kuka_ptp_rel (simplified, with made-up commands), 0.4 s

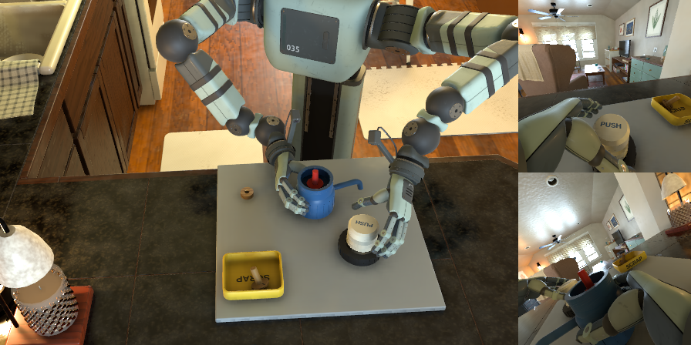R joints 101 6 42 106 -38 54 3, 498 174 967, 22 96 -16, 98 -22 2, 73, tips 12 -4 105, 17 83 105, 3 81 107, -11 81 103. L joints 136 61 37 113 27 19 2, 572 296 988, 41 -59 -70, -82 -57 0, 81, tips 12 15 100, 18 -96 100, 4 -98 101, -11 -99 97. Torso joints 683. Base. Camera 1273 393 1799, -66 -29 -69, -38 93 -3

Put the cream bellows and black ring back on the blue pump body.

R: PTP_REL {A1 -0.04, A2 -0.04, A3 -0.03, A4 -0.06, A5 -0.04, A6 -0.01, A7 -0.01}
R: GRIP(58.1)
L: GRIP(63.3)
L: SET_thumb({thumb_x -5.7, thumb_y -18.1, thumb_z 4.1})
L: SET_index({index_x 0.6, index_y 19.3, index_z 3.8})
L: SET_middle({middle_x -0.6, middle_y 17.8, middle_z 2.8})
L: SET_ring({ring_x -0.4, ring_y -1.9, ring_z 0.3})
